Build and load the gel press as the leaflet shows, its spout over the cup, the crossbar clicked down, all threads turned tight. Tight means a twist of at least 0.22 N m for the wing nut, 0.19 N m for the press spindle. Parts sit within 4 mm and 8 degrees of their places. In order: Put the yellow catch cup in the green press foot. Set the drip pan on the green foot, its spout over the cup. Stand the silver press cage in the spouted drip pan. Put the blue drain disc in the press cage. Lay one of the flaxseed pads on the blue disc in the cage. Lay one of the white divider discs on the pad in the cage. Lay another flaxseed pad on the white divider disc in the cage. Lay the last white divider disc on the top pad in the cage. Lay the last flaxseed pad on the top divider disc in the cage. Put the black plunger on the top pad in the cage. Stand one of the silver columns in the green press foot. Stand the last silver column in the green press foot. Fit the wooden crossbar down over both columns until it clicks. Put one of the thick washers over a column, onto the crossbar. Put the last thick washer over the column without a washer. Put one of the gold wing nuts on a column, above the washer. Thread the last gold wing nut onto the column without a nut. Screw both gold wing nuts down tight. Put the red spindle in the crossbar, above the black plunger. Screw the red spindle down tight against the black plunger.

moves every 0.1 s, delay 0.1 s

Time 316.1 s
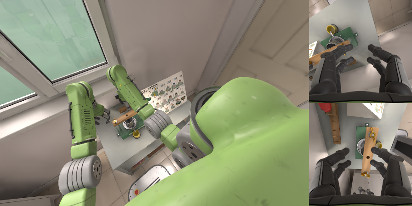C553 R448651360498600503566503425051t518466646i518533647m482534647r482466646e501611305 L415649327500600500402500481035t519525646i518474646m482475646r482526646e439607256

R474525533507502507500 L472509488
R490525541508502507500 L486505493
R503525546508502507500 L496501497
R514526547508502507500
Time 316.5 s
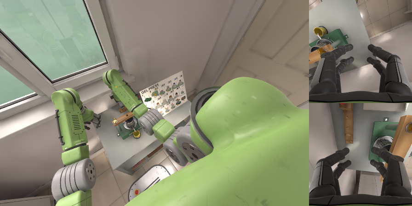C553 R441661374492599511564514424051t518466646i518533647m482534647r482466646e498616312 L407652324500600500402500482035t519525646i518474646m482475646r482526646e437609255

R520525546507502507500
R524525544505502505500
R526525544503502502500
R528526542502502501500
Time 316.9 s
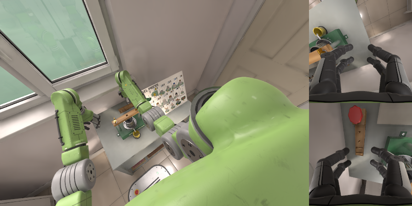C553 R448671393485597518561523424051t518466646i518533647m482534647r482466646e501617319 L407652324500600500402500481035t519525646i518474646m482475646r482526646e436609255

R529525540502502501500
R526521533501502500500
R520515525501502500500
R512508513
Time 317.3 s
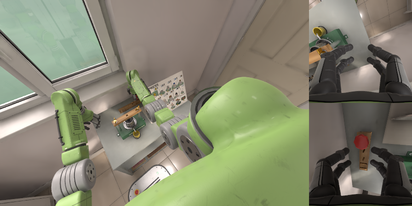C553 R458681408486597518559523423051t518466646i518533647m482534647r482466646e503613328 L407652324500600499402500481035t519525646i518474646m482475646r482526646e436609254

hold
hold
hold
R500503499
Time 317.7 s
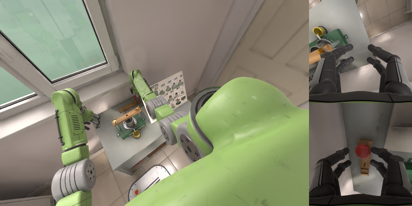C553 R460682410486597519558524422051t518466646i518533647m482534647r482466646e504613329 L407652324500600499402500481035t519525646i518474646m482475646r482526646e436609255

R500508499
R501512499
R501515498
R501513498
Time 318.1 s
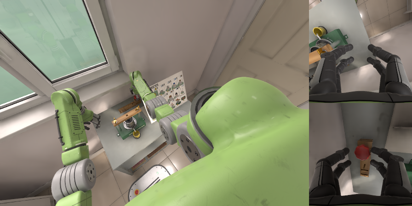C553 R460687410486597519558524422051t518466646i518533647m482534647r482466646e503614330 L407652324500600499402500481035t519525646i518474646m482475646r482526646e436609255

R500509498
hold
R500501498
hold
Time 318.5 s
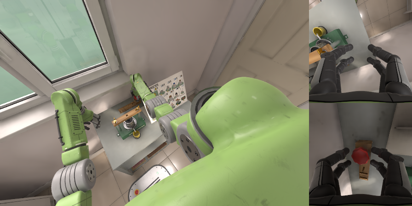C553 R460690410486597519558524422051t518466646i518533647m482534647r482466646e503614330 L407652324500600499402500481035t519525646i518474646m482475646r482526646e436609255

hold
hold
hold
R501498499
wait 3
Rt500505500i500495500m500494500r500505500
R500500498t500511500i500489500m500489500r500511500
Rt500512500i500488500m500488500r500512500
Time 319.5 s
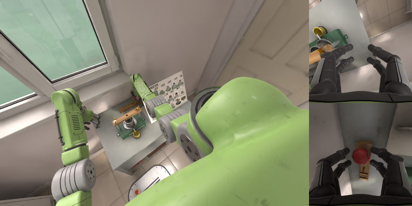C553 R460690410486597519558524422038t518473647i518527647m482527647r482473646e503614330 L407652324500600499402500481035t519525646i518474646m482475646r482526646e436609255

R500500499i500493500m500493500r500508500
Rt500506498i500490497m500490497r500509497
R501500498t500516494i500476491m500475490r500523491
Rt500525488i500464481m500463481r500535482
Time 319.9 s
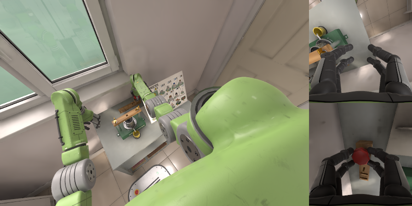C553 R460690410486597519558524423028t518478646i518522646m482522646r482478646e503613330 L407652324500600499402500481035t519525646i518474646m482475646r482526646e436609255

Rt500526488i500464481m500463481r500535482
R500497499t500519492i500473487m500472487r500527488
R500488499t499516494i500476490m500475490r500524491
R500477498
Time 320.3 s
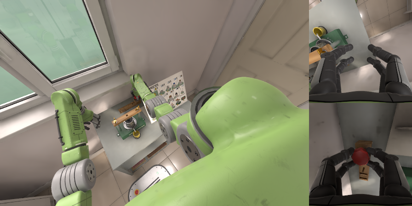C553 R460688410486597519558524422026t519479645i518521645m482521646r482479645e503613330 L407652324500600499402500481035t519525646i518474646m482475646r482526646e436609254

R499471495
R496470490t499518493i500474489m500473488r500526489
R490472477500498500500t499521491i500471486m500470485r500530486
R483474464500497500500t499523490i500467484m500466483r500533484
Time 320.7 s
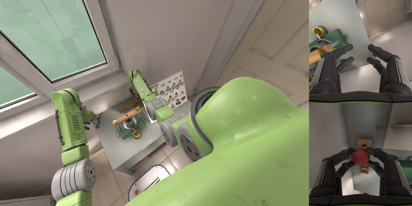C553 R458678406485597520559525423026t519479645i518521645m482521646r482479645e504615325 L407652323500600499402500481035t519525646i518474646m482475646r482526646e436609254

R477474453500493500500t499524489i500465482m500465482r500534483
R475471451500489500500
R477473457499482500500
R481476469499475499500
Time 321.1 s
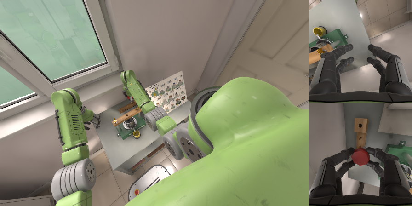C553 R449667389482597518570525433026t519479645i518521645m482521645r482479645e503619315 L407652324500600499402500481035t519525646i518474646m482475646r482526646e436609255

R486475480499469499500
R490472484500466500500
R491469474500463500500
R491468460499461500500
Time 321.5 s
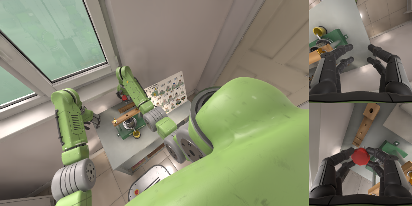C553 R443656379477597508593525472026t519479645i518521645m482521645r482479645e502615313 L407652324500600499402500481035t519525646i518474646m482475646r482526646e436609254

R496470454499458500500
R502474455500456500500
R507476454500458499500
R511477452499461499500
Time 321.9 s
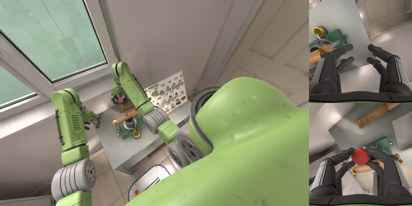C553 R443645361476597495593524529026t519479645i518521645m482521645r482479645e504610308 L407652324500600499402500481035t519525646i518474646m482475646r482526646e436609255

R515482458499467499500
R519490468499474500500
R521500481499480500500
R520507491499485499500e510491493 Le499501501
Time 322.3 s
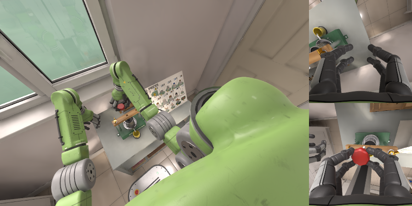C553 R451641347480597485573524564026t519479645i518521645m482521645r482479645e509605301 L407652324500600499402500481035t519525646i518474646m482475646r482526646e436609255

R513507497499492499500
hold
hold
hold
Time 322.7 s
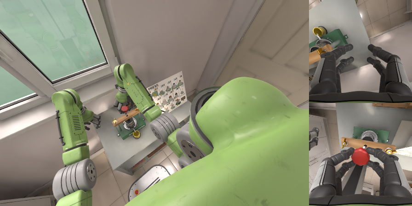C553 R453643347482597484570524567026t519479645i518521645m482521645r482479645e511605299 L407653324500600499402500481035t519525646i518474646m482475646r482526646e436610255

R500502499
R500506499
R500507499
R500505499
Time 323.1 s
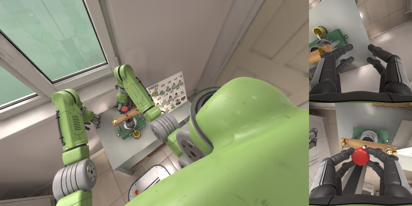C553 R453645347482597484570524567026t519479645i518521645m482521645r482479645e511606299 L407653324500600499402500481035t519525646i518474646m482475646r482526646e436610255

R500504499
R501503499
R501503499
hold
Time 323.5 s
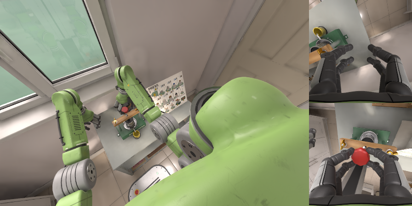C553 R453646347482597484570524567025t519479645i518521645m482521645r482479645e511607300 L407653324500600500402500481035t519525646i518474646m482475646r482526646e436610255

hold
R500502499
R499501500
R499501499
R499501497
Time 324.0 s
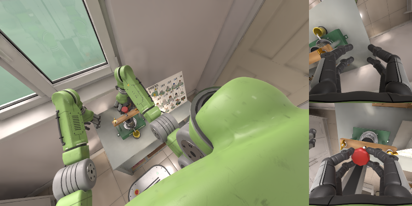C553 R452646348482597484570524567026t519479645i518521645m482521645r482479645e510606300 L406653324500600499402500481035t519525646i518474646m482475646r482526646e436610255

R501501496
R502501496i501465482m501465482r501533484
R503501497
R503502499
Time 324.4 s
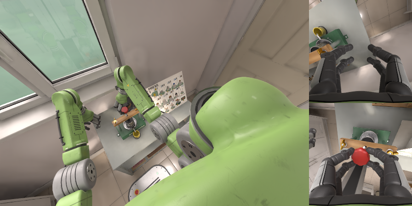C553 R453646347482597484570524567026t519479645i518521645m482521645r482479645e511607299 L407653324500600499402500481035t519525646i518474646m482475646r482526646e436610255

R503502500i501465482m501465482r501533484
R502501501i501465482m501465482r501533484
R500501502i501465482m501465482r501533484
R499501501i501465482m501465482r501533484
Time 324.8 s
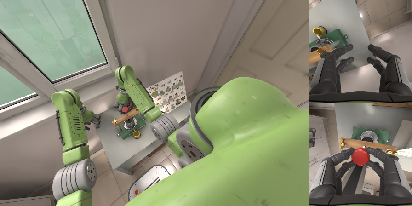C553 R453646348482597484570524567025t519479645i518521645m482521645r482479645e511607300 L407653324500600500402500481035t519525646i518474646m482475646r482526646e436610255

R498501500500500499500i501465482m501465482r501533484
R498500498i501465482m501465482r501533484
R500499497i501465482m501465482r501533484
Ri501465482m501465482r501533484
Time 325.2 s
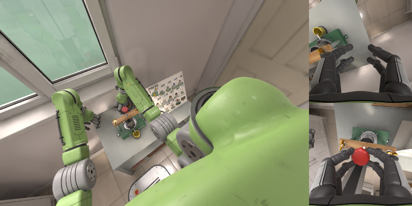C553 R453646348483597484570524567026t519479645i518521645m482521645r482479645e510606300 L407653324500600499402500481035t519525646i518474646m482475646r482526646e436610255

R501500497i501465482m501465482r501533484
Ri501465482m501465482r501533484
Ri501465482m501465482r502533484
Ri502465482m502465482r502533484
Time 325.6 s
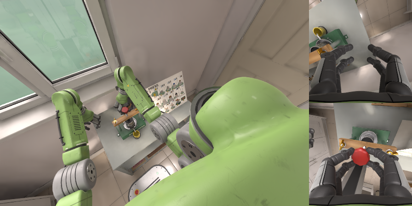C553 R453647347483597484570524567026t519479645i518521645m482521645r482479645e511607299 L407653324500600499402500481035t519525646i518474646m482475646r482526646e436610255

Ri502465482m502465481r502533484
Ri502465482m502465481r502533484
R500501498i502465482m502465482r502533484
R500505498i502465482m502465482r502533484
R500509499i502465482m502465482r502533484
R500511499i502465482m502465482r502533484
R500512499i502465482m502465482r502533484
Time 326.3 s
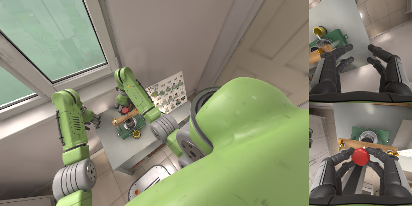C553 R453650347483597484570524567026t519479645i518521645m482521645r482479645e511609299 L407653324500600499402500481035t519525646i518474646m482475646r482526646e436610255

R500510498i502465482m502465482r502533484
R500507498i502465482m502465482r502533484
Ri502465482m502465482r502533484
R501501499i502466482m502465482r502534483
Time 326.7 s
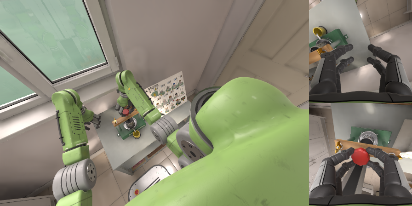C553 R453653347483597484570523567025t519479645i518521645m482521645r482479645e511611299 L407653324500600499402500481035t519525646i518474646m482475646r482526646e436610255

Ri502466482m502465482r502534483
Ri502466482m502465482r502534483
Rt499518493i502473489m502473488r502527489
R500500498t500506498i501490497m501490497r501510497
R499499498500500500500t500499500i500501500m500501500r500499500
R499498498504500496500t500499500
R499498497508500491500t500499500i500501500m500501500r500499500
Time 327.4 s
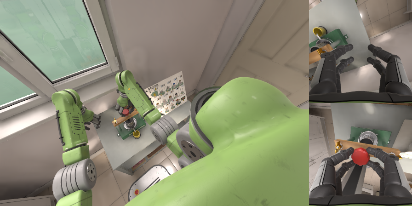C553 R453653347483597485571522567029t519477646i518522645m482523646r482477646e510610298 L406653324500600499402500481035t519525646i518474646m482475646r482526646e436610255

R498498497511500488500t500498500i500501500m500501500r500498500
R498499497511500488500t500494500i500505500m500506500r500494500
R499499498508500492500t499489500i500510500m500511500r500489500
R501498499t499492501i500511501m500511501r500491501
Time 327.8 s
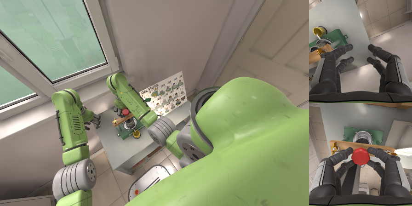C553 R453653347499600499572502569037t519473646i518526646m482527646r482474646e508608296 L407653324500600499402500481035t519525646i518474646m482475646r482526646e436610255

Ri500507501m500506501
Ri500502501
Rm500499500
Rm500499500
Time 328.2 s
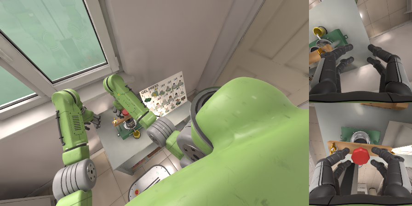C553 R453652347500600500572500569051t518467647i518534647m482534647r482466647e508608296 L407653324500600499402500481035t519525646i518474646m482475646r482526646e436610255

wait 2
R500500499t500506500i500494500m500494500r500505500
Rt500511500i500489500m500489500r500511500
R501501499t500512500i500488500m500488500r500512500
Rt500501500i500496500m500496500r500505500
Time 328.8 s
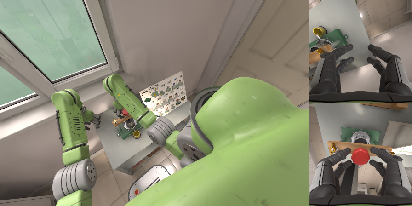C553 R453652347500600500572500569037t518474647i518527647m482527647r482473647e508608296 L407653324500600499402500481035t519525646i518474646m482475646r482526646e436610255

Rt500508498i500488497m500488497r500511497
Rt500517494i500477491m500477491r500522492
Rt500521492i500472488m500472488r500528488
Rr500526489
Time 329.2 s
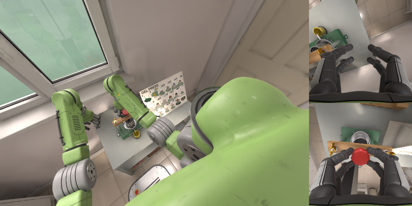C553 R453653347500600500572500569026t519479646i518521646m482521646r482479646e508609296 L407653324500600499402500481035t519525646i518474646m482475646r482526646e436610255

R500499499500501500500
R500499499500504500500
R500499499500509500500
R500499499500519500500
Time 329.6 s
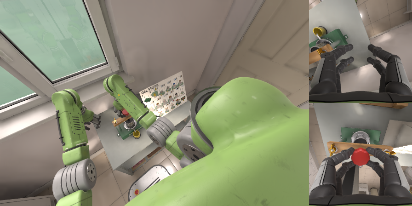C553 R453653347500600500576500565026t519479646i518521646m482521646r482479646e507609296 L407653324500600499402500481035t519525646i518474646m482475646r482526646e436610255

R500499499500530500500
R501499499500544500500
R501499499500554500500
R500499499500559500500t500519492i500472487m500473488r500526488e498506502
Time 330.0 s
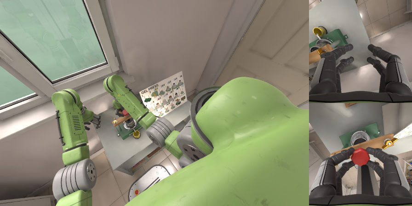C553 R453653347500600500599500513025t519479646i518521646m482521646r482479646e507612296 L407653324500600499402500481035t519525646i518474646m482475646r482526646e436610255

R500499499500561500500t500521491i500469485m500469486r500530486e499501501
R501499499500561500500t499524489i500465482m500466482r500533483e499499500
R501499499501561500500t499525488i500464481m500464481r500535482e499500500
R500499499501561500500e499500501
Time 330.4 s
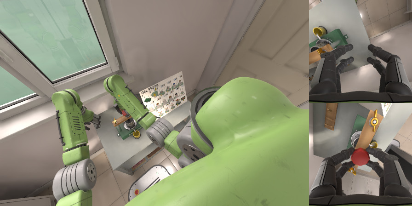C553 R453653347500600500567500426025t519480645i518520646m482520645r482480645e507612296 L407653324500600499402500481035t519525646i518474646m482475646r482526646e436610255

R500499499500561500500m500465482
R501499499500561500500e498501502
R501499499500561500500e498499501
R501499499500561500500e499498501
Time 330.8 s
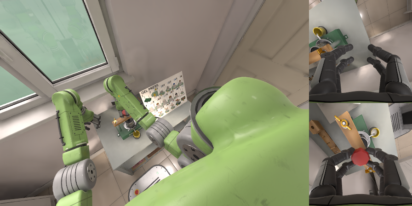C553 R453654347500600500487500401024t519480645i518520646m482520645r482480645e507614296 L407654324500600499402500481035t519525646i518474646m482475646r482526646e436610255

R501499499500561501500e498500501
R501499499500561500500e498500501
R501499499500561500500e498500501
R500499499500561500500e498500501
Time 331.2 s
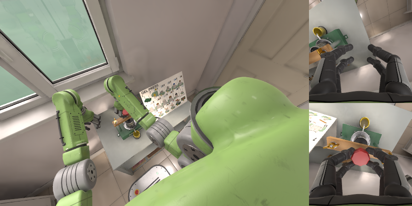C553 R453654347500600500422500437024t519480645i518520646m482520645r482480645e507614296 L407654324500600499402500481035t519525646i518474646m482475646r482526646e436610255

R501499499500561500500e498499500
R501499499500561500500e498499501
R500499499500561500500e498500501
R501499499500561500500e498501501
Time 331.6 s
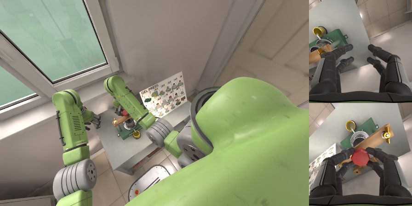C553 R453654347500600500404500528024t519480645i518520646m482520645r482480645e507613297 L407654324500600499402500481035t519525646i518474646m482475646r482526646e436610255

R501499499500561500500e498500500
R500499499500561500500e499499500
R500499498500561500500
R501499498500561500500e498507502
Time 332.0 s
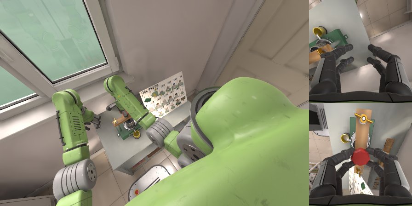C553 R453654347500600500459500591024t519480645i518520646m482520645r482480645e507614297 L407654324500600500402500481035t519525646i518474646m482475646r482526646e436610255

R500499499500557500500
R500499499500537500500
R500498499501515500500
hold
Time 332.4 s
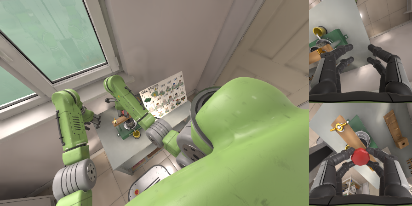C553 R453653347500600500502500600024t519480645i518520645m482520645r482480645e506616297 L407653324500600499402500481035t519525646i518474646m482475646r482526646e436610255

R500498499500500500500t499519492i501472487m501472488r501527488
Rt499518493i501473488m501474489r501526489
Rt499517493i501475489m501475489r501524489
Rt499513496i501480493m501481493r501519493
R500498499500499500500t500505498i500493498m500493498r500507498
R500498498500497500500t500500499i500501500m500501500r500501500
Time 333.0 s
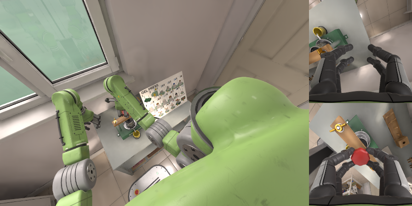C553 R453653347500600500502500600026t519479646i518521646m482521646r482479646e506616297 L407653324500600499402500481035t519525646i518474646m482475646r482526646e436610255

R500498498500494500500t500499500m500501500r500499500
R500498499500490500500t500499500i500501500m500501500r500499500
R500498499500480500500t500498500i500501500m500501500r500498500
R501499499500468500500t500495500i500505500m500505500r500495500
